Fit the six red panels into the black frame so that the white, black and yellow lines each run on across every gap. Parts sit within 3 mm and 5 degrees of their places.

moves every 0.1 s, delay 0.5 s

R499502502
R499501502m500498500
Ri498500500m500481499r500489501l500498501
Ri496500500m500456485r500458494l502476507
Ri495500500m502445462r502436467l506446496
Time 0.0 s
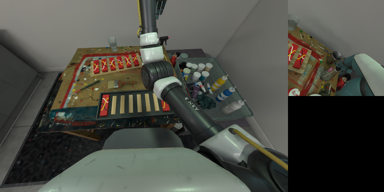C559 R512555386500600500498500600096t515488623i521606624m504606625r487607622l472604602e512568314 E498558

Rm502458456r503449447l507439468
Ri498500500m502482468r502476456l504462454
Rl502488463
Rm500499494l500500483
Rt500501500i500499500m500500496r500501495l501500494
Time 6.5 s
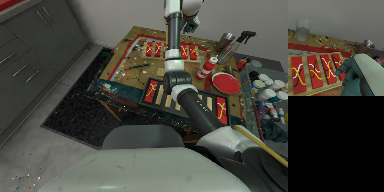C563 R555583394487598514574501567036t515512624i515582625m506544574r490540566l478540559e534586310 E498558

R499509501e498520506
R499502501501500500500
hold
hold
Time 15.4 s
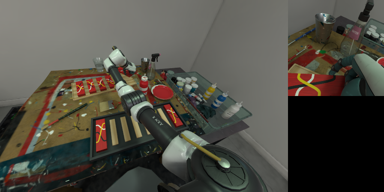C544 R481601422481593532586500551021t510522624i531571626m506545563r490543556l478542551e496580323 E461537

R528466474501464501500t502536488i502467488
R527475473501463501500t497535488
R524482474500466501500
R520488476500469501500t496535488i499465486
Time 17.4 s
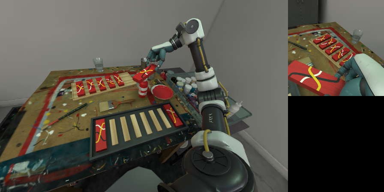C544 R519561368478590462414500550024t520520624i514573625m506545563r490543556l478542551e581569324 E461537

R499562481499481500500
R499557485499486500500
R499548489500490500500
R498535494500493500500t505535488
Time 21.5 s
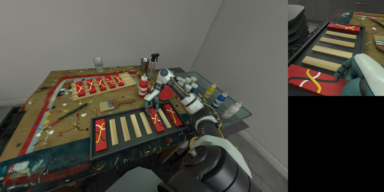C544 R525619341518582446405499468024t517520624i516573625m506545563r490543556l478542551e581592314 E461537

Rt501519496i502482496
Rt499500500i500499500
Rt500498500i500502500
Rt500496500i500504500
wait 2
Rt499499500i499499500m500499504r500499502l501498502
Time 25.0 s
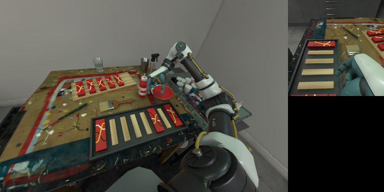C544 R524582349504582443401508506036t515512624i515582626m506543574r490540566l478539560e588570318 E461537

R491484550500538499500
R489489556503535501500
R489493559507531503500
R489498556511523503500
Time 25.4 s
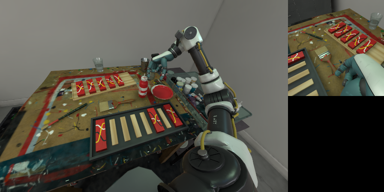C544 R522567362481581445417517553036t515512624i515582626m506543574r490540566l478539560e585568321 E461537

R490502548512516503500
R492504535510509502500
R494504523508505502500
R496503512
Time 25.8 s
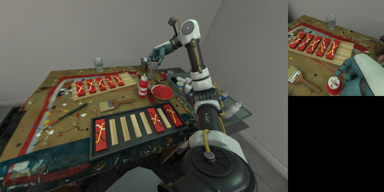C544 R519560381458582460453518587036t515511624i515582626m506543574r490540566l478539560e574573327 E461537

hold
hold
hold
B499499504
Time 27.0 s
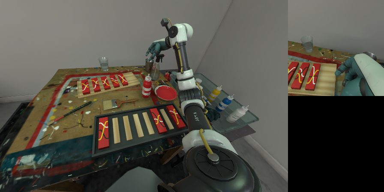C544 R515560403446583487477500597036t515511624i515582626m506543574r490540566l478539560e563577330 E461537

B490493545
B493495531
B497498515
hold
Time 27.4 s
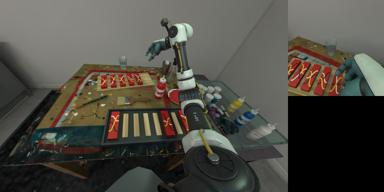C544 R515560403446583487477500597036t515511624i515582626m506543574r490540566l478539560e563577330 E461537

hold
hold
hold
hold
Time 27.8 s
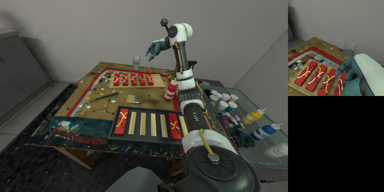C544 R515560403446583487477500597036t515511624i515582626m506543574r490540566l478539560e561577331 E461537

hold
R497502503498503499500
R497505506496508499500
R496510510493516499500
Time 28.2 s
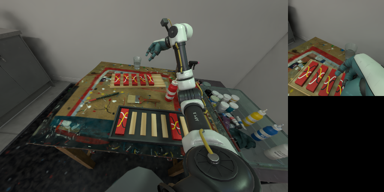C544 R515560403446583487477500597036t515511624i515582626m506543574r490540566l478539560e561577331 E461537

R496515515491524499500
R495520519490531499500
R495524521490536500500
R494528522492538501500
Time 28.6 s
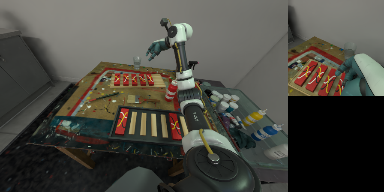C544 R515560404446583487479501598036t515511624i515582626m506543574r490540566l478539560e560577331 E461537

R494532522494540500500
R493535521497540499500
R493538521500541498500
R493543522503541496500
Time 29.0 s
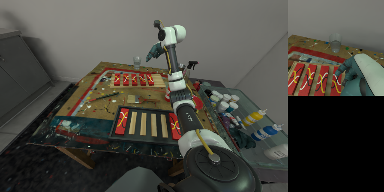C544 R514566410444582496513514598036t515511624i515582626m506543574r490540566l478539560e552581332 E461537

R492547522504540494500
R491548519504535491500
R491547517504531490500
R492543514504525490500
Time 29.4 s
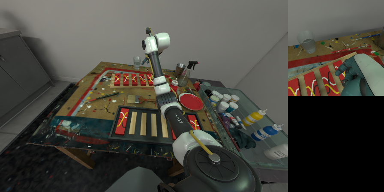C544 R512578419447583520561520577036t515511624i515582626m506543574r490540566l478539560e536587331 E461537

R494537512503519492500
R495527509502513494500
R497517506501507497500
R497510503500503498500
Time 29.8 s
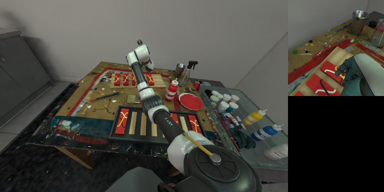C544 R511596427471585545592511538036t515511624i515582626m506543574r490540566l478539560e519591328 E461537

hold
hold
hold
R498507502
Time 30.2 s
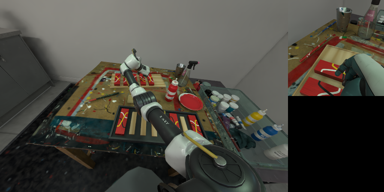C544 R510609431492585552599501515036t515511624i515582626m506543574r490540566l478539560e509585327 E461537

R498513503
R498518503500501501500
R498518503
R498517503
R498515502t500505500i500495500
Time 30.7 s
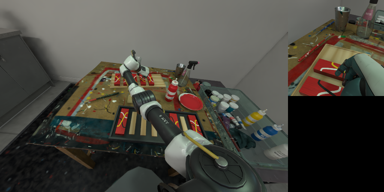C544 R510610431493585552599500513036t515511624i515582626m506543574r490540566l478539560e508583327 E461537

R498511502
R498509502t500505500i500495500
R498505503t500504500i500495500
Rt500504500i500495500
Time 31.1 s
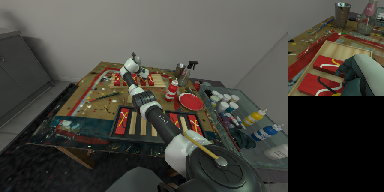C544 R510616432493585553599501512036t515511624i515582626m506543574r490540566l478539560e508584327 E461537

Rt500504500i500495500
Rt500503499i500496499
Rt501510498i501489498m500500498r500500498l501501498
Rt501517497i502483496m500500497r500500497
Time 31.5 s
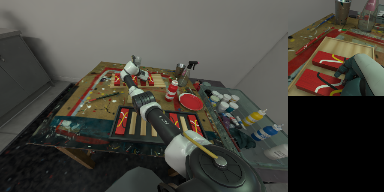C544 R510620432493585553599501512030t515516624i515577626m506543574r490540566l478539560e508585327 E461537

Rt501519497i502482496m500500497l501501497
Rt501519497i502481496m500500497r500500497
Rm500500497r500500497l501500498
Rt502519496m500500497l500500498
Rm500500497r500500497l500500498
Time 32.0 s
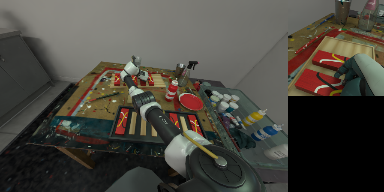C544 R510620432493585553599501512026t515518624i515574625m506543574r490540566l478539559e507584327 E461537

R498498502
R498492502m500500497r500501497l500501498
R499479502499499500500
R499464501499497500500m500500497r500501498l500501498
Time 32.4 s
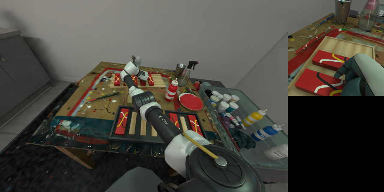C544 R510620432493585553599501512025t515519624i515573625m506544569r490540562l479540556e507584327 E461537

R499457497498491500500
R498459491497484501500
R498464487495478502500t501519496m500501499r500501499l500501499
R498468483493471502500
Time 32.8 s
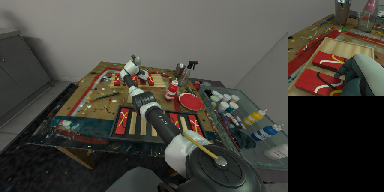C544 R510618431493585552599501512025t515519624i515573625m506544566r490541559l478540553e508585327 E461537

R498471479492464501500
R498477476492460500500r500501499
R497482475492459500500
R496487474492459499500
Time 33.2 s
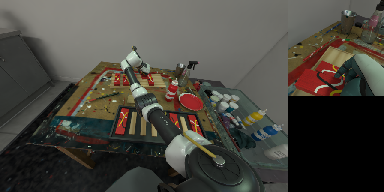C544 R510602429484586548596503527025t515519624i515573625m506544564r490541557l478541552e511587327 E461537

R495490473492459498500
R494493471493458497500
R494494470494459496500
R493496468495459496500
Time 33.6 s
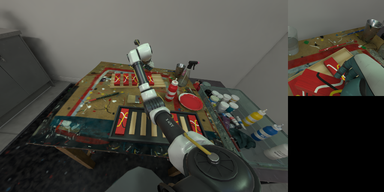C544 R509591419465590526572509568025t515519624i515573625m506545563r490542556l478542551e522593327 E461537

R493496467496459496500
R492497465497459497500
R492498462497459497500
R492499459498459498500
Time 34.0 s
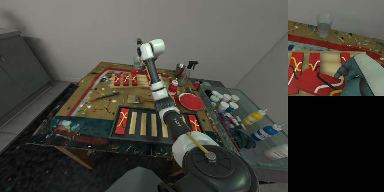C544 R507587406462592495525515596025t515519624i515573625m506545563r490543556l478542551e535593328 E461537

R491499455499458499500
R490500450499459501500
R490502445498460503500
R490504439497462505500
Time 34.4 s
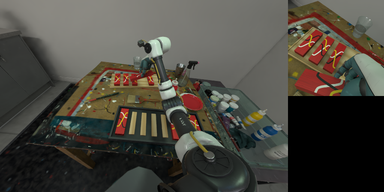C544 R505586391477593473471520594025t515519624i515573625m506545563r490543556l478542551e544591329 E461537

R490506436495465507500
R490509434493470510500
R490514436490476512500
R491527442488483512500
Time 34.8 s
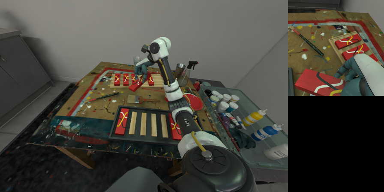C544 R503585372497594465426521563025t515519624i515573625m506545563r490543556l478542551e553591328 E461537

R492540452488489511500
R493548466490494509500
R493547480493498506500
R494538491496500504500
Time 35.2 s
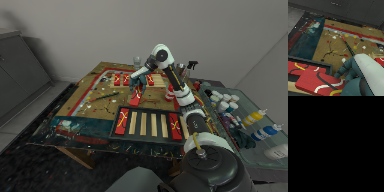C544 R500588346505592461404515522025t515519624i515573625m506545563r490543556l478542551e567590323 E461537

R495525497
R496513500
hold
hold
